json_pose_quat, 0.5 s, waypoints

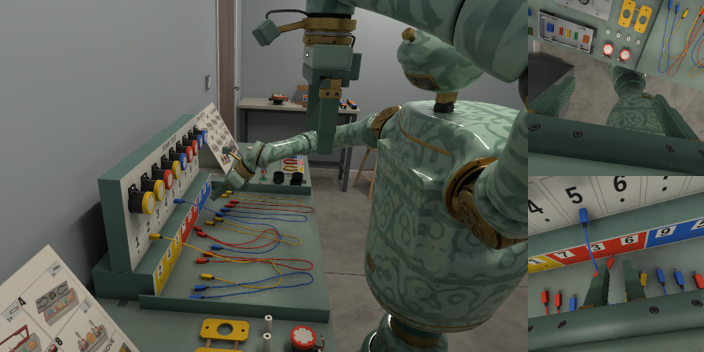R 575 -327 125, 71 -5 -70, -6 -100 0, 21. L 348 220 491, 0 0 -100, 0 -100 0, 110. Base. Camera 431 711 620, -1 -93 -38, -100 0 4
{"right": {"position": [0.575, -0.327, 0.125], "rotation": [0.012, 0.923, -0.030, 0.384], "gripper": 0.021}, "left": {"position": [0.348, 0.220, 0.491], "rotation": [0.002, 1.000, 0.002, 0.000], "gripper": 0.110}, "base": [0.000, 0.000, 0.000]}

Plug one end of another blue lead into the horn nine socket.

{"right": {"position": [0.493, -0.441, 0.067], "rotation": [0.014, 0.924, -0.024, 0.382]}, "left": {"rotation": [0.001, 1.000, 0.002, 0.000]}}
